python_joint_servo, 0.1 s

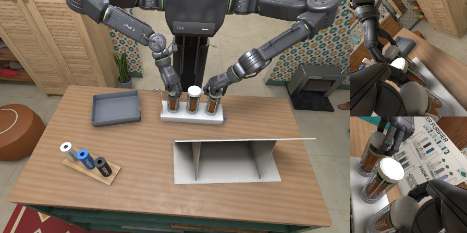R joints 116 42 -127 132 54 -43 70, 427 -75 164, -1 -1 -100, 79 61 -2, 49, tips 10 11 104, 21 73 106, 5 72 105, -8 33 49, -18 34 44. L joints 113 47 -125 115 124 -39 -47, 429 101 164, 0 2 -100, 2 100 2, 49, tips 13 -6 105, 21 -67 105, 4 -67 105, -8 -34 50, -18 -33 46. Torso joints 740. Base. Camera 1016 -37 775, -59 -3 -80, -7 100 2
right.servo_j([2.033, 0.725, -2.218, 2.306, 0.949, -0.759, 1.217])
right.gripper.move(0.049)
right.move_thumb(0.010, 0.011, 0.104)
right.move_index(0.021, 0.073, 0.106)
right.move_middle(0.005, 0.072, 0.105)
right.move_ring(-0.008, 0.033, 0.049)
right.move_little(-0.018, 0.034, 0.044)
left.servo_j([1.964, 0.827, -2.178, 2.006, 2.169, -0.679, -0.813])
left.gripper.move(0.049)
left.move_thumb(0.013, -0.006, 0.105)
left.move_index(0.021, -0.067, 0.105)
left.move_middle(0.004, -0.067, 0.105)
left.move_ring(-0.008, -0.034, 0.050)
left.move_little(-0.018, -0.033, 0.046)
torso.move(0.740)
base.move(0.000, 0.000, 0.000)

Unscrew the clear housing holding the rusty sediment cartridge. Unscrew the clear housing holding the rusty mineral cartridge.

right.servo_j([2.075, 0.757, -2.289, 2.186, 1.484, -0.454, 0.285])
right.gripper.move(0.034)
right.move_thumb(0.015, 0.051, 0.090)
right.move_index(0.018, 0.049, 0.102)
right.move_middle(0.005, 0.047, 0.098)
right.move_ring(-0.008, 0.034, 0.048)
left.servo_j([2.176, 0.793, -2.422, 2.198, 1.595, -0.389, 0.162])
left.gripper.move(0.034)
left.move_thumb(0.019, -0.051, 0.091)
left.move_index(0.018, -0.044, 0.100)
left.move_middle(0.004, -0.044, 0.098)
left.move_little(-0.017, -0.033, 0.045)
torso.move(0.739)
